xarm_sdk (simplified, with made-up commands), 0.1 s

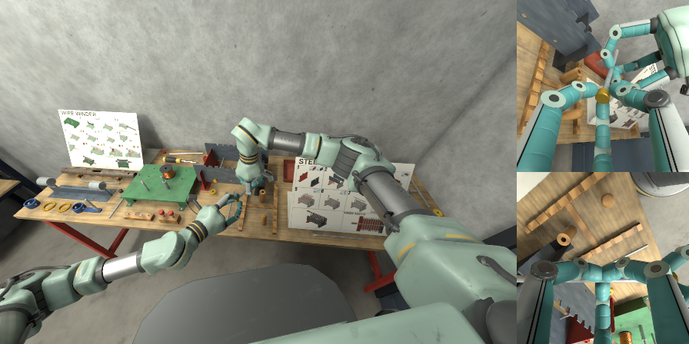R 522 -54 1002, 1 0 -100, -24 97 -1, 1, tips 0 -7 130, 5 2 130, -12 6 130. L 469 6 1011, 69 -69 -23, 16 -16 97, 16, tips 0 17 147, 14 -8 147, -13 -8 147. Base. Camera 106 -12 1522, 68 -12 -72, -16 -99 0
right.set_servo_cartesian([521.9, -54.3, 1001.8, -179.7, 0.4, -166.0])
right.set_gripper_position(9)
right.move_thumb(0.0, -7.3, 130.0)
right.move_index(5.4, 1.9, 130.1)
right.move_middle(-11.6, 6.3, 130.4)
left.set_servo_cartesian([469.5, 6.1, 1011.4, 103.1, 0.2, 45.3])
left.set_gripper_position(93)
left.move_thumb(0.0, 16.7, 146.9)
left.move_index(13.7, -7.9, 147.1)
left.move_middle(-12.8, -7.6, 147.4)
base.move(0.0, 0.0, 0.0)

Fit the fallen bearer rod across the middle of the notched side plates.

right.set_servo_cartesian([521.6, -54.2, 1002.1, -179.7, 0.3, -165.9])
right.set_gripper_position(88)
right.move_thumb(0.0, 10.2, 114.7)
right.move_index(-18.5, -11.0, 103.7)
right.move_middle(13.8, -7.7, 105.4)
left.set_servo_cartesian([469.4, 6.1, 1011.5, 103.1, 0.2, 45.3])
left.set_gripper_position(0)
left.move_thumb(0.0, -3.3, 135.9)
left.move_index(-10.3, 6.1, 130.1)
left.move_middle(13.2, 7.4, 129.4)
